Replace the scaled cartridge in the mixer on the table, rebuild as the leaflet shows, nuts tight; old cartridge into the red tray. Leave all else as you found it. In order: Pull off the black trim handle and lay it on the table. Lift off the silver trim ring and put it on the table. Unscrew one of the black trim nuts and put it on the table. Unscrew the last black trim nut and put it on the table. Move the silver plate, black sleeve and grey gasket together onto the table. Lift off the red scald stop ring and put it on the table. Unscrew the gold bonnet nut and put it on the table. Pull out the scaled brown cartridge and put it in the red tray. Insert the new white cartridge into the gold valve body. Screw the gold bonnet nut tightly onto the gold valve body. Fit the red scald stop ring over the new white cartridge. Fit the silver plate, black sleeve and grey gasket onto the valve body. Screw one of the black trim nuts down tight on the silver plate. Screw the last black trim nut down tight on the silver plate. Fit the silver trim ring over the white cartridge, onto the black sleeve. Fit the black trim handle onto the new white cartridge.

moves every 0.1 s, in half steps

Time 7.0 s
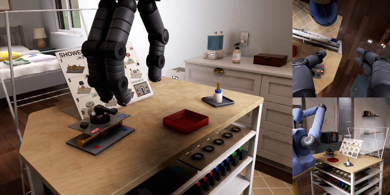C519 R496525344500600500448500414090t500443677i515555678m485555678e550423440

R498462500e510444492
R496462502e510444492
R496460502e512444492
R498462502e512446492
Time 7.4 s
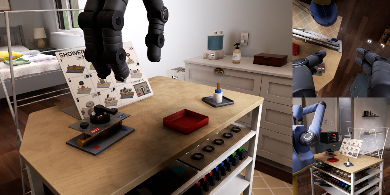C519 R496516345500600500448500414090t500443677i515555678m485555678e550414440

R498462500e512444490
R498460500e512444490
R496462500e512444490
R496462502e512444492
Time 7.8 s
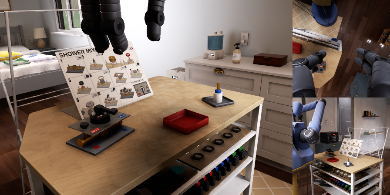C519 R496507344500600500448500414090t500443677i515555678m485555678e550406440

R498462502e510444492
R498460502e510444492
R498462500e510444490
R496466500e510446490
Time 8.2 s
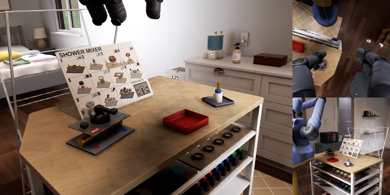C519 R496499344500600500448500414090t500443677i515555678m485555678e549397441

R496476500e508450492
R498484502e508462492
R498494502e510474492
hold
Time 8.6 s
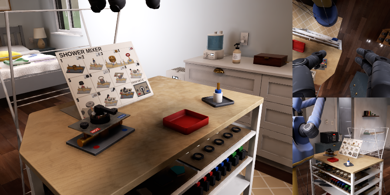C519 R496496344500600500448500414090t500443677i515555678m485555678e549392441

hold
hold
R492508514
R485518532
R476532555
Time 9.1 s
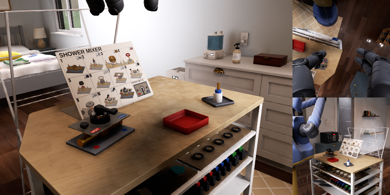C519 R495497347500600500448500414090t500443677i515555678m485555678e548393443

R470540571500502500500
R465546583
R465548585500502500500e508504552
R465548587500502500500e510504550
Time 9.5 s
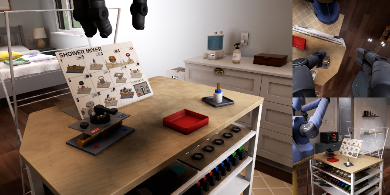C519 R488506364500600500447500415090t500443677i515555678m485555678e547398455

R465548587e510506550
R463548587500502500500e510508550
R463550585e510508548
R463550585
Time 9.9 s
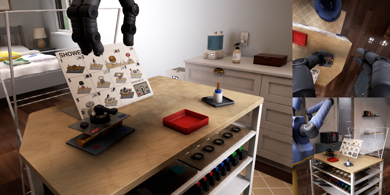C519 R481516382500600499446500416090t500443677i515555678m485555678e546403466

R463550587502502500500
R465548585
R463550585500502502500e515506545
R463550585500502502500
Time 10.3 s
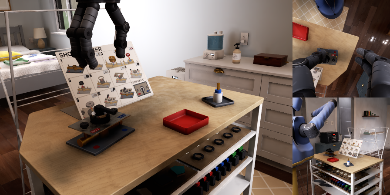C519 R474526400500600499445500416090t500443677i515555678m485555678e546409476

R463550585
R463550585502502500500
R463550585502504500500
R463550585e515506537
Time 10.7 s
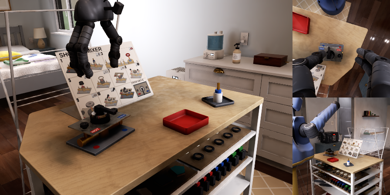C519 R467536419500600500444500417090t500443677i515555678m485555678e545416484

R463550583e515504533
R465548581e515506533
R470544573500502500500e515506533
R474532555
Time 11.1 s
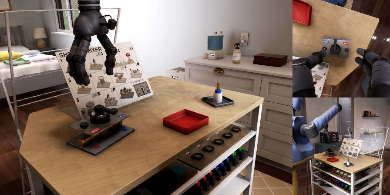C519 R462545434501600499443500418090t500443677i515555678m485555678e545422490

R483524533
R490514514
R494506504
hold
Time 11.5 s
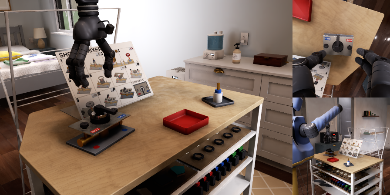C519 R459549441500600499443500418090t500443677i515555678m485555678e545424492

hold
hold
hold
R494504498
hold
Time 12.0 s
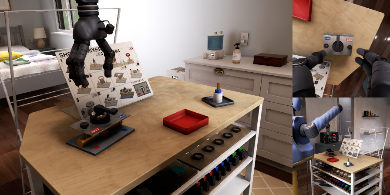C519 R459549441500600500443500418090t500443677i515555678m485555678e545424492

R494506498
hold
hold
hold
R496518504t500508500i500492500m500492500
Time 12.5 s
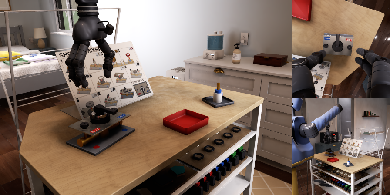C519 R459549441500600500443500418090t500443677i515555678m485555678e544424492

R496536510t500512496i500488496m500488496
R495560518t500512494i500488494m500488494
R493574524500502500500t500511489i500488487m500488487e505518522
R493582524t500512486i500488485m500488485e503520520
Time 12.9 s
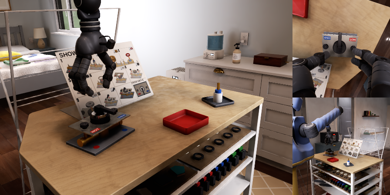C519 R458561445500600500442500418058t500458669i515539669m485539669e543431494

R495580518t500511488i500489488m500489488
R496562510t500508493i500491494m500491494
R498544504t500504497i500498498m500498498
R496522502t500502499i500496499m500496499
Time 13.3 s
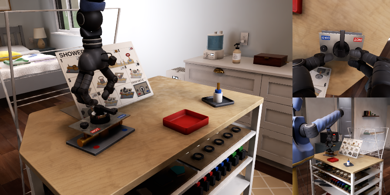C519 R459573447500600499442500418038t500469659i515530660m485530660e540439495

Rt500502500i500498500m500498500
R496504500t500498504i500494498m500494498
Rt500502500i500499500m500499500
R496506498
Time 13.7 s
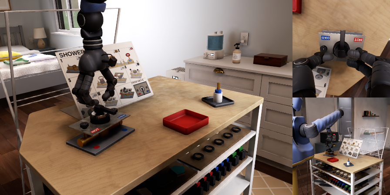C519 R459573447500600500442500418035t500469660i515526659m485526659e540439496

R496518498
R496532500
R496538500
R496532500
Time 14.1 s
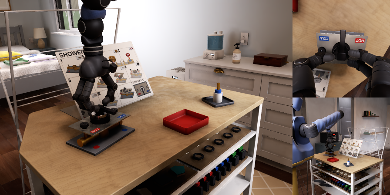C519 R458578447500600500442500418034t500471658i515527660m485527660e539443496

R496520498e508480502
R496510498500498500500e510474502
Re512476506
hold
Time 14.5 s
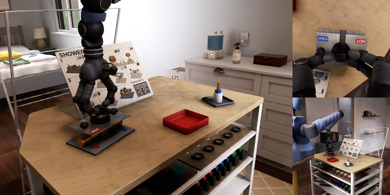C519 R458580446500600500443500418034t500471658i515527660m485527660e538443495

Rt500503500i500496500m500496500
Rt500504500i500495500m500495500
Rt500504500
Rt500504500i500495500m500495500
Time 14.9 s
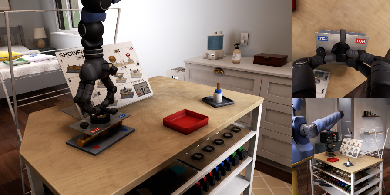C519 R458580447500600500443500418026t500474659i515523660m485523660e539443495

Rt500503500i500495500m500495500
Rt500503500
Rt500503500i500499500m500500501
Rt500501499i500499499m500499499
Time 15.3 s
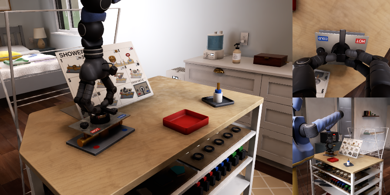C519 R458580447500600500443500418021t500477659i515520660m485520660e538443495

Rt500505496i500495497m500495497
Rt500509494i500491495m500491495
Rt500510495i500491496m500491496
Rt500510495i500490496m500490496
Rt500510496i500491497
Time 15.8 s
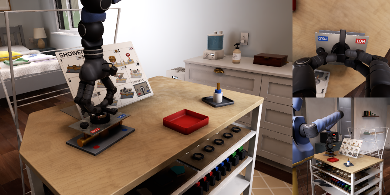C519 R458580446500600500443500418018t500478657i515519659m485519659e538443495

hold
hold
R498492500i500491496
R498480500
R496472500
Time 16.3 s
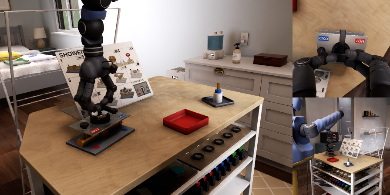C519 R459577446500600499443500418018t500478658i515519660m485519659e539442496

R498470502
R504472512502500500500
R513480522
R523500537502500502500e541462539
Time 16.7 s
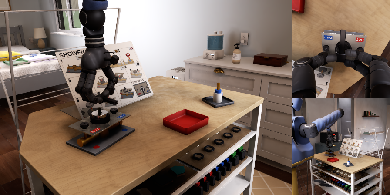C519 R460571449499600501443500418018t500478658i515519660m485519659e542437498

R532518551e546472552
R544530567e554480564
R551534578502502502500e562484572
R555536582e568482574
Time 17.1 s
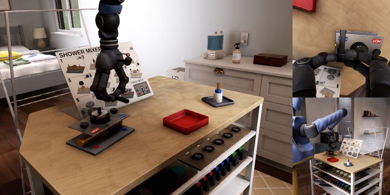C519 R468575460498600501443500418018t500478658i515519660m485519659e550437509

R555536582502500502500e573504586
R555536580502500502500e577520593
R555538582502500502500
R555538584502500502500
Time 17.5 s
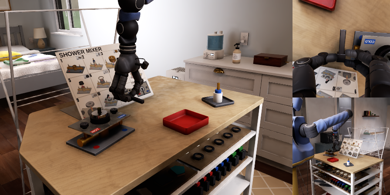C519 R482583480495600503442499418018t500478658i515519660m485519659e563443526

R555536582504500502500e584512575
R557536582e591522579
R555536582502500502500
R550534574502500502500e590514565
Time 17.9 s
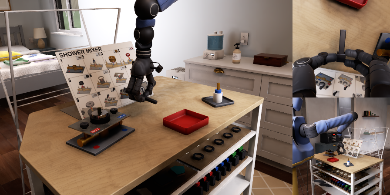C519 R495590498493600504443500418018t500478658i515518660m485519659e578450540

R544532565e588530563
R532536549504500500500e570536550
R523542535e561536542
R507542516502500502500e545538532
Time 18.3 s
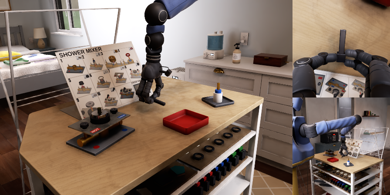C519 R503597509492600506443500418018t500478658i515518660m485519659e588460549

R500538506e531528521
R498526502e524506513
R498512500
hold
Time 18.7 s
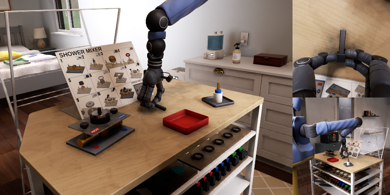C519 R503602510491599506443500418018t500478658i515518660m485519659e589466551

hold
hold
hold
R496506500
R496510500
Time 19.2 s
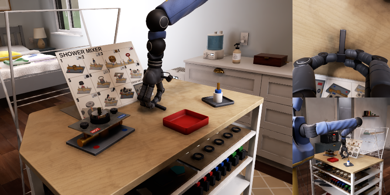C519 R503602510491599506443500418018t500478658i515518660m485519659e589466551

R498512500
R498514500
R496514500
R496514500
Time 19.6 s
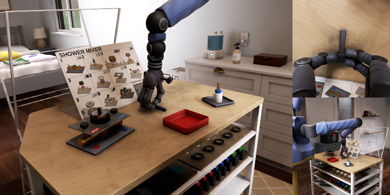C519 R503603510491599506443500418018t500478658i515518659m485518659e589467551

R498502500
hold
hold
hold
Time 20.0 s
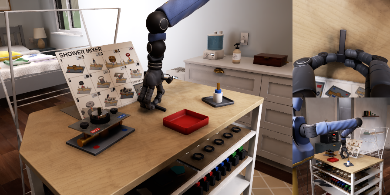C519 R503603510491599506443500418018t500478658i515518659m485518659e589467551

hold
hold
R496504500500502500500t500505498i500494498m500495498
Rt500501500i500499500m500499500
Rt500499500i500501500m500501500
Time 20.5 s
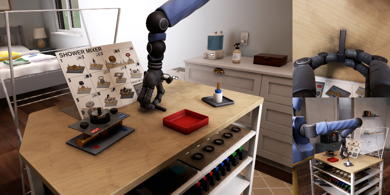C519 R503603510491599506442500419018t500478658i515518659m485519659e589467551

R496500500t500498500i500503500m500503500
R498486500t500497500i500504500m500504500
R496468500t500493500i500508500m500508500
R492454494500498498500t500487501i500514500m500513500
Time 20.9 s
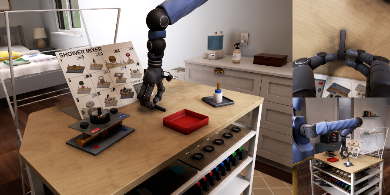C519 R503600510491599506442500419027t500474658i515523660m485523660e590465551

R485452481498498498500t500490501i500512500
R473462465498500498500e496458490
R462472451498500496500i500503500e479462481
R448474434498500496500t500500499e461466471
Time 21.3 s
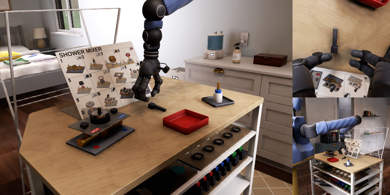C519 R499591503492600505443500418048t500464659i515534660m485534660e585460547

R439470422498500496500e453468464
R437468416496500498500e451470460
R437468414496500498500e453472460
R437468416496500498500e453466456
